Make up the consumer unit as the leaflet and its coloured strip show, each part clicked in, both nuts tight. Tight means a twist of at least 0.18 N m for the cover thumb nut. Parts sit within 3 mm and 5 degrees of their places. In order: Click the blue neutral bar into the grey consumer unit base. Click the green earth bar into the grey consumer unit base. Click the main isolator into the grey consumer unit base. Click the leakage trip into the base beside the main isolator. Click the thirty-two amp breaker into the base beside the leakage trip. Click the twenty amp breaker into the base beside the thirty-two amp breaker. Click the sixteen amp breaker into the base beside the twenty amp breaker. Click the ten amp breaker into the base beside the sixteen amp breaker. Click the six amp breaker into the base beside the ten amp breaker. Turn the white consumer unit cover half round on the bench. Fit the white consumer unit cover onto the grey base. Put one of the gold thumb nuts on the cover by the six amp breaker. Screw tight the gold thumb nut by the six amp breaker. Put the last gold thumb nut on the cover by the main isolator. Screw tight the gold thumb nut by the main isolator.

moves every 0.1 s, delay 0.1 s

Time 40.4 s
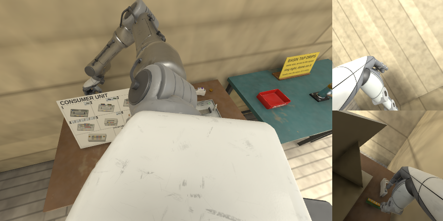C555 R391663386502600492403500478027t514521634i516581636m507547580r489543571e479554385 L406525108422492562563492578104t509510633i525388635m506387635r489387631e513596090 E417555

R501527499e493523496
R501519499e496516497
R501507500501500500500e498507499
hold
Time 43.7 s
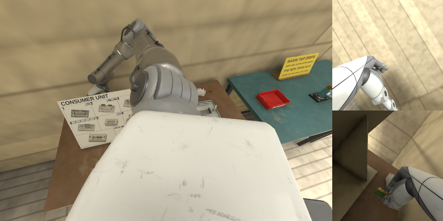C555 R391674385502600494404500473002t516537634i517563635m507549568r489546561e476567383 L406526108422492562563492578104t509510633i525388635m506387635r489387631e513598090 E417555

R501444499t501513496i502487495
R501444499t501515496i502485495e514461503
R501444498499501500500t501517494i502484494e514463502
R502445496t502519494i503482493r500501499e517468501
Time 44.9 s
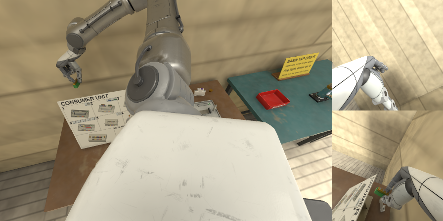C555 R393611369502598480400500491001t517538634i517562636m507549568r489547560e497528385 L406526108422492562563492578104t509510633i525388635m506387635r489387631e513598090 E417555

R504492452491510500500t502518493
R504493456491509501500t502518493
R503495467493507501500t501518493
R502497479496504500500t501518494
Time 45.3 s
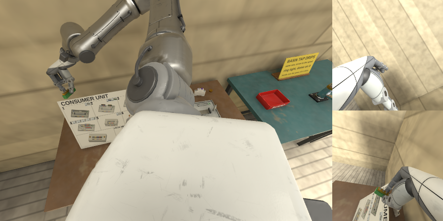C555 R394607348498595468400500505001t517538634i517562636m507549568r489547560e500527385 L406526108422492562563492578104t509510633i525388635m506387635r489387631e513598090 E417555

R502499490497502500500t501518494
R501499497t501515495i503484493
Rt501509497i502490496
Rt500507498i501492497
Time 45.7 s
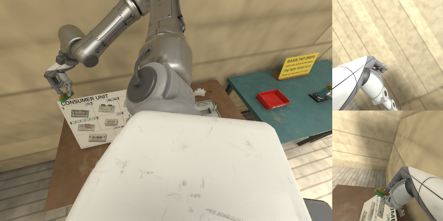C555 R395607344497594466400500508002t516538634i517562635m507549568r489547560e500527385 L406526108422492562563492578104t509510633i525388635m506387635r489387631e513598090 E417555

Rt500507498
Rt500508498 B499499494
Rt500508498 B497498483
B495496471
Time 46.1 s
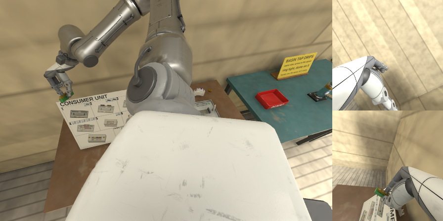C555 R395607345497594466400500508003t516537634i517563635m507549568r489547560e499527385 L406526108422492562563492578104t509510633i525388635m506387635r489387631e514598091 E417555

Rt500509498 B493494461
Rt500509498 B492493451
Rt500509498 B490492442
Rt500508497 B488491434
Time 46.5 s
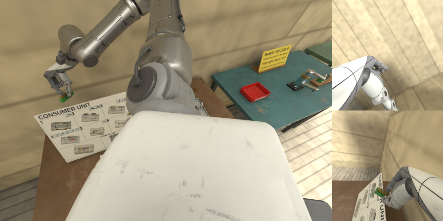C555 R395607344497594466400500508002t516537634i517563635m507549568r489547560e496527384 L406526108422492562563492577104t509510633i525388635m506387635r489387631e516598090 E417555

Rt500509497 B487490428
Rt500508497 B487490425
Rt500508498 B487490423
Rt500508498 B487489423
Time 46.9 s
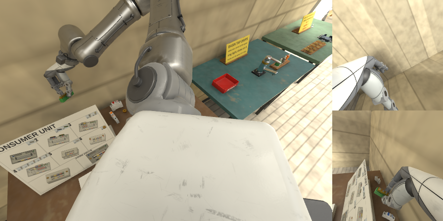C555 R395607344497594465400500508003t516537634i517563635m507549568r489547560e495527384 L406526108422492562563493577104t509510633i525388635m506387635r489387631e516598090 E417555

Rt500509498 B487490425
Rt500509498 B487490429
Rt500509497 B488491435
Rt500509497 B490492443
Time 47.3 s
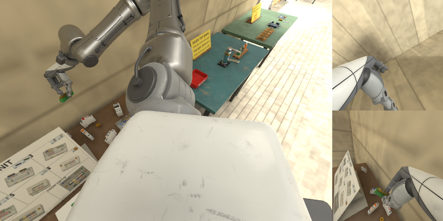C555 R395607344497594465400500508003t516537634i517563635m507549568r489547560e496527384 L406526108422492562563493577104t509510633i525388635m506387635r489387631e516598090 E417555

R500500499501500500500t500509497 B492493450
Rt500508498 B494495461
Rt500508498 B495496472
Rt500509498 B497498484
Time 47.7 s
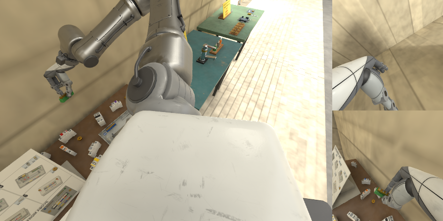C555 R395607344497594466400500508003t516537634i517563635m507549568r489547560e498527384 L406526108422492562563493578104t509510633i525388635m506387635r489387631e514598090 E417555

Rt500509498
Rt500509497
Rt500509497
Rt500509497
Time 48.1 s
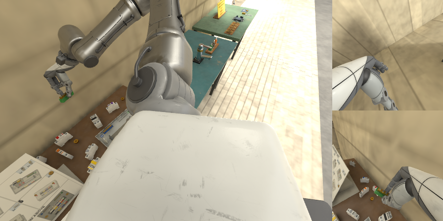C555 R395607345497594466400500508002t516537634i517563635m507549568r489547560e500527385 L406526108422492562563492578104t509510633i525388635m506387635r489387631e513598091 E417555

Rt500509498
Rt500509498
Rt500509497
Rt500509497i501492498
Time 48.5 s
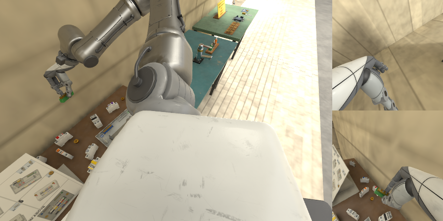C555 R395607344497594466400500508002t516537634i517563635m507549568r489547560e500527385 L406526108422492562563493578104t509510633i525388635m506387635r489387631e513598090 E417555

Rt500509497
Rt500508497
Rt500508498 E506500
Rt500508498 E527502
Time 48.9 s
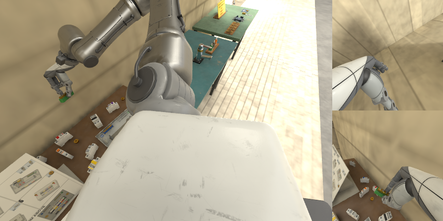C555 R395607345497594466400500508002t516537634i517563636m507549568r489547560e501527385 L406526108422492563563492577104t509510633i525388635m506387635r489387631e512598090 E417555

Rt500508498 E559506
Rt500508498 E591509
Rt500508498 E612511
Rt500508497 E615511
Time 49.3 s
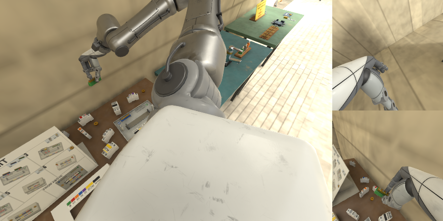C556 R428606369488594468406500533002t516537634i517563636m507549568r489547560e540527380 L377526137441492580581492559104t509510633i525388635m506387635r489387631e476598093 E432556

Rt500508497 E600510
Rt500508498 E568506
Rt500508498
Rt500508498
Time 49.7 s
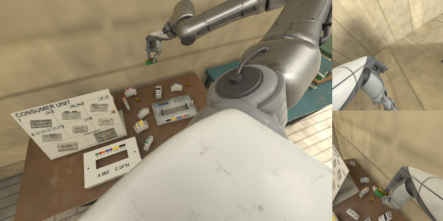C559 R487606388477594475426500568002t516537634i517563636m507549568r489547560e595526355 L350525194477492597597492522104t509510633i525388635m506387635r489387631e423597115 E455558

Rt500508498
Rt500508498
Rt500508498
Rt500508497
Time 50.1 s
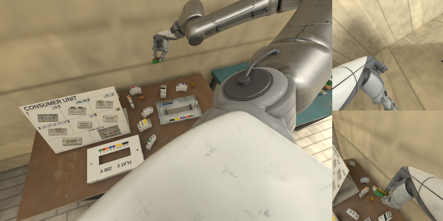C559 R492606388476594476428500570002t516537634i517563636m507549568r489547560e599526352 L349525199480492598598492519104t509510633i525388635m506387635r489387631e420597117 E457558

Rt500508497i502491497
R503504499501501500500t500511496i502488495
R507510498501503499500t500512496i502487495
R515519498502505498500t500512496i502488496
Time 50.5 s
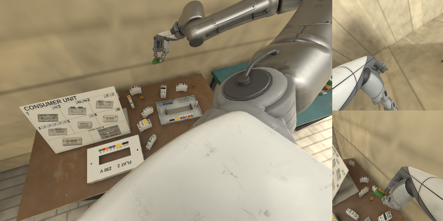C559 R493607388476594477429499571002t516537634i517562635m507549568r489547560e599526352 L349525199480492598598492519104t509510633i525388635m506387635r489387631e420597117 E457558

R521529498504508497500t500512496
R526537496505510497500t500513496i502487496
R529542495505511496500t500512496
R530544495505511496500t500514496i502486495
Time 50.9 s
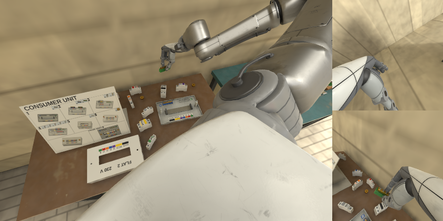C559 R502621388478597485439498579002t516538634i517562636m507549568r489547560e601529350 L349525199480492598598492519104t509510633i525388635m506387635r489387631e420597117 E457558

R529544496505512496500t500514496
R529544496504512495500t501515495i503484494
R530544496504512495500t500512496i502488495
R529544496504512494500t500514496i502486495
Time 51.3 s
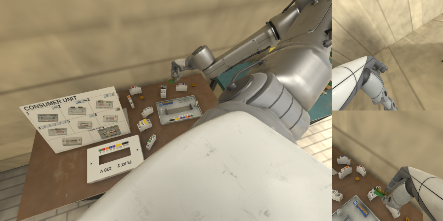C559 R515641387484599495454496589002t516538634i518562636m507549568r489547560e603537351 L349525199480492598598492519104t509510633i525388635m506387635r489387631e420597117 E457558

R529544496504512494500t500512497i501488496
R528541496503511494500t501514496i502486495e499527503
R525537497503510494500t501517494i503483493e497526504
R519529498502508496500t501520493i503480492e496522503
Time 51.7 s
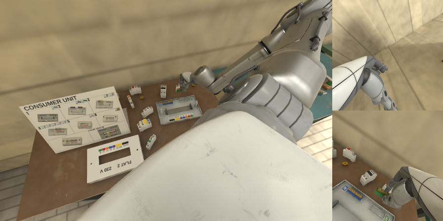C559 R528659385492600503470495595002t516538634i518563636m507549568r489547560e603548352 L349525199480492598598493519104t509510633i525388635m506387635r489387631e420597117 E457558

R513520498501505497500t501522491i503477490
R507510499501503498500t502523491
Rt501515495i501485494m500500499
Rt500510496i495488495
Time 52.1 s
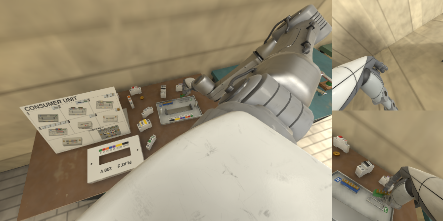C559 R533668385496600505476494597001t517539634i523562636m507549568r489547560e602556353 L349526199480492598598493519104t509510633i525388635m506387635r489387631e420597118 E457558

Rt501511496
Rt501512496
Rt502513496i502488496
hold
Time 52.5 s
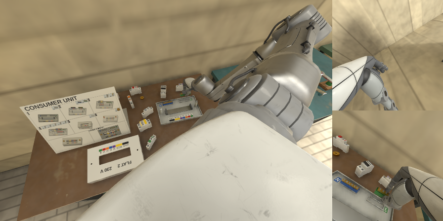C559 R533667385496600505476494597002t516537634i517562635m507549567r489547560e602556353 L349526199480492598598492519104t509510633i525388635m506387635r489387631e420597118 E457558

hold
R501506500503500502500
R502513500506501504500
R502520500510501507500t501514496i502486495m500500501
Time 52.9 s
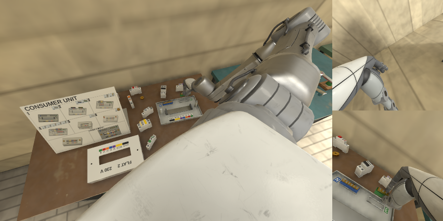C559 R533669385494599508477491597002t516537634i517562635m507549567r489547560e602557353 L349526199480492598598492519104t509510633i525388635m506387635r489387631e420597118 E457558

R503526499512501508500t501512497i502488496
R503528499513501509500t501514496i502486495
R502527499512500508500t501514495e499538491
R501521498508500506500t501512496i502488496e497528494
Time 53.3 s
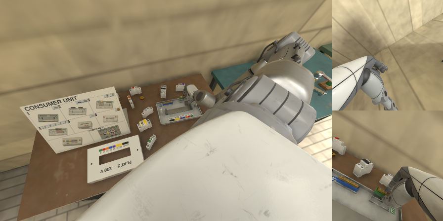C559 R533680386482595525480471594002t516538634i517562635m507548568r489547560e603572349 L349525199480492598598493519104t509510633i525388635m506387635r489387631e420597118 E457558

R501514499504500503500t501512496
R502508499t501512496
R503504498t501512496
R504501498
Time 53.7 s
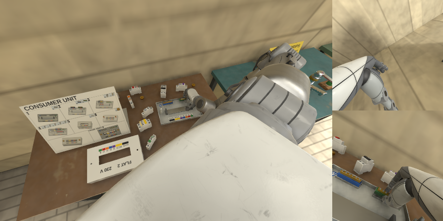C559 R534685386479593531481465592002t516538634i517563635m507548568r489547560e603580347 L349525199480492598598492519104t509510633i525388635m506387635r489387631e420597117 E457558

R503500498500501499500
R501501499500501496500
R500502499498502493500t502515495i503485494
R500502501495502492500t502517494i503482493
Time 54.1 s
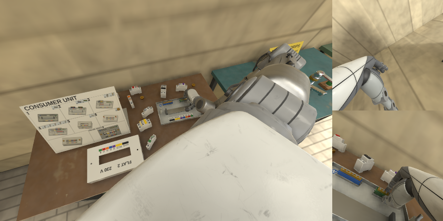C559 R534685386482594531481466592002t517538634i517563636m507548568r489547560e603580347 L349525199480492598598492519104t509510633i525388635m506387635r489387631e420597118 E457558

R500503502492501492500t502519493i503478491
R499503503488500494500t502520493i504474489
R500502504486500496500t502522491i505472487
R500501504488500497500t502523490i506470486
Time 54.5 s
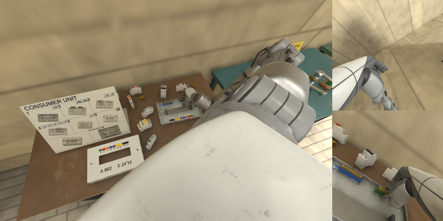C559 R534686386492598517479482596000t517540633i517564636m507549568r489547560e601577350 L349525199480492598598492519104t509510633i525388635m506387635r489387631e420597118 E457558

R500501503492500498500t502524490i505472487
R499502502496500499500t502524490
R499502502t503525489
Rt503526489
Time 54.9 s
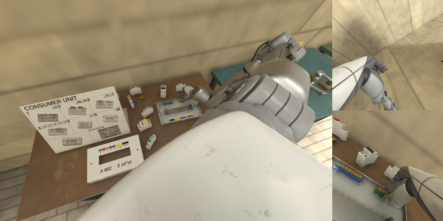C559 R534686387495600507479492597001t517539634i518562635m507549568r489547560e599574352 L349525199480492598598492519104t509510633i525388635m506387635r489387631e420597118 E457558

Rt503526490
Rt503526490
Rt503526490
Rt503526489
Rt503526489
Rt503525489
Rt503525489
R501504500t503525489
R501506500t503525490
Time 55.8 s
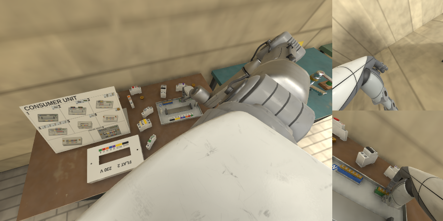C559 R533686387495600507479492597001t517539633i518562635m507549568r489547560e599574352 L349525199480492598598492519104t509510633i525388635m506387635r489387631e420597118 E457558

R501509500t503525490
R501513500t503525490
R501514500t503526490
Rt503526490
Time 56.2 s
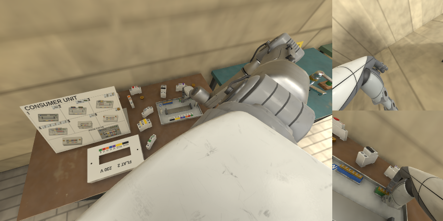C558 R533687388495600508479491597000t517539633i518562635m507549568r489547560e599575353 L349525199480492598598492519104t509510633i525388635m506387635r489387631e420597118 E457558

R501511500t503526490e496505502
R501508500t503526490
R501507500t503526490
Rt503526490
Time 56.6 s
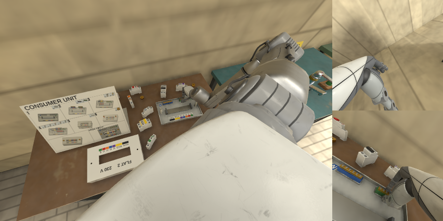C559 R533687388495600508479491597000t517539633i518562635m507549568r489547560e599574353 L349525199480492598598492519104t509510633i525388635m506387635r489387631e420597118 E457558

Rt503526489
Rt503526489
Rt502523491i504476490
R501506500t501511497i502489496
R501505500t500499500i501500500
R501503500500500500500i500501500
R500501500t500499500
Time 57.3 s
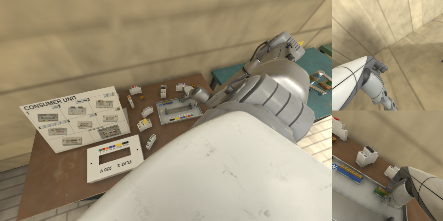C559 R533687388495600508479491597002t516537634i518562635m507549568r489547560e599574353 L349525199480492598598492519104t509510633i525388635m506387635r489387631e420597118 E457558

Ri499502500
Rt500498500i500503500
Ri499504501
R500500500i499505501
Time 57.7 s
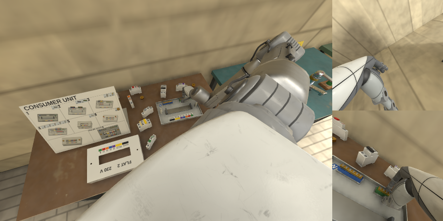C559 R533687387495600508479491597004t516536634i518563634m507549568r489547560e599574352 L349525199480492598598492519104t509510633i525388635m506387635r489387631e420597117 E457558

R501499499
Ri499505501
R501496500i499505501
R501492499
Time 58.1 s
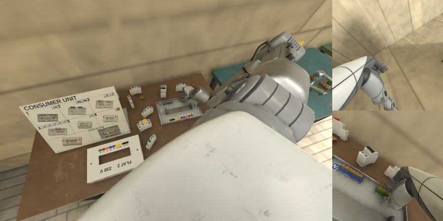C559 R534686387495600507479492597006t516535634i517565635m507549568r489547560e599573352 L349525199480492598598492519104t509510633i525388635m506387635r489387631e420597117 E457558

R500486499
R500481499
R500474500
R500468500
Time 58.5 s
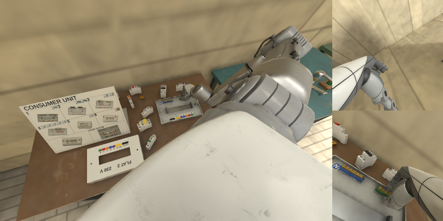C559 R534680386495600508479492597007t516535634i517568636m507549568r489547560e600569352 L349525199480492598598493519104t509510633i525388635m506387635r489387631e420597117 E457558

R501466501i500500499
R501467501i500498499e503469501
R500474500i500497499
R500482500
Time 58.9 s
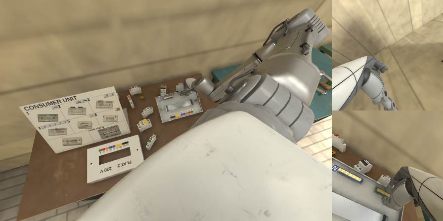C559 R534667387495600508479491597007t516535634i517567635m507549568r489547560e602558352 L349525199480492598598493519104t509510633i525388635m506387635r489387631e420597117 E457558

R501492500t500499500m500501503r500498504
R500497500i500500501m500500505r500497507
Rt500499501m500497506r500497507
Rm499498507r500499506
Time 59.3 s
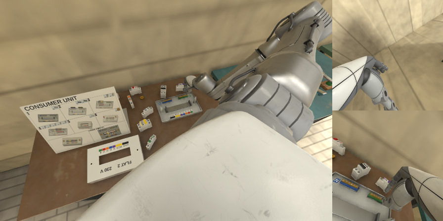C559 R534664387495600508479491597007t516534634i517567636m507548572r489544565e603554352 L349525199480492598598492519104t509510633i525388635m506387635r489387631e420597118 E457558

Ri500500499m499501504r500500504
Rm500501504r500500503
Ri499501500
Rm500500502
Rm500500502
